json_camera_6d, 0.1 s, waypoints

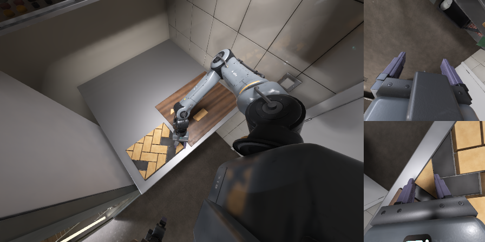R -10 166 810, -4 75 66, -100 -8 4, 49. L -117 571 633, 0 39 92, 43 -83 35, 94. Base. Head -64 67. Camera 842, 0 -39 -92
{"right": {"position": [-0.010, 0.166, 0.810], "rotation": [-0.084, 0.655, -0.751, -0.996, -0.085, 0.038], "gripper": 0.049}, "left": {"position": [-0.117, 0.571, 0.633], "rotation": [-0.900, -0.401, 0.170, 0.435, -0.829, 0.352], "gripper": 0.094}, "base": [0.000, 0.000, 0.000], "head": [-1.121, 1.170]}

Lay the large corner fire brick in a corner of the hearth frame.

{"right": {"position": [-0.010, 0.166, 0.810], "rotation": [-0.094, 0.653, -0.752, -0.995, -0.095, 0.042], "gripper": 0.068}, "left": {"position": [-0.117, 0.571, 0.632], "rotation": [-0.900, -0.401, 0.170, 0.435, -0.829, 0.351], "gripper": 0.094}, "base": [0.000, 0.000, 0.000], "head": [-1.103, 1.170]}
